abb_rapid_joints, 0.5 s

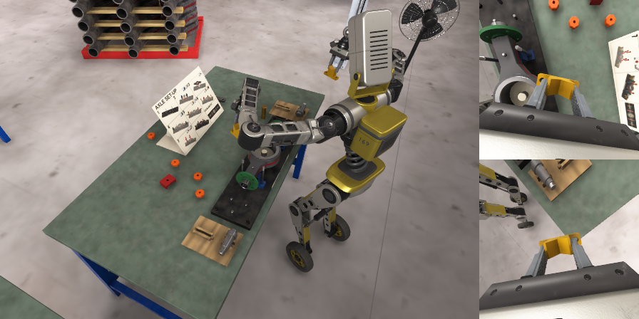R joints 86 66 -72 82 -77 99 -72, 464 -373 1043, 0 30 -95, 100 0 0, 44. L joints 123 73 -114 116 -91 104 131, 370 383 1045, 0 29 -96, 100 0 0, 44. Torso joints 425. Base. Camera -435 992 1933, 54 -41 -74, -60 -80 1
T_ROB_R: MoveAbsJ [85.6,66.1,-71.7,81.6,-77.0,99.0,-72.2], vmax, fine, tool0;
T_ROB_R: g_MoveTo 43.7;
T_ROB_L: MoveAbsJ [122.7,72.5,-114.3,116.5,-91.2,103.6,130.5], vmax, fine, tool0;
T_ROB_L: g_MoveTo 43.7;
Set_torso [425.5];
Set_base [0.0,0.0,0.0];

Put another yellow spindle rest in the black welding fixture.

T_ROB_R: MoveAbsJ [85.7,66.2,-71.7,81.8,-77.0,99.0,-72.1], vmax, fine, tool0;
T_ROB_R: g_MoveTo 34.0;
T_ROB_L: MoveAbsJ [122.7,72.5,-114.3,116.5,-91.2,103.7,130.5], vmax, fine, tool0;
T_ROB_L: g_MoveTo 33.7;
Set_base [6.6,1.6,15.8];
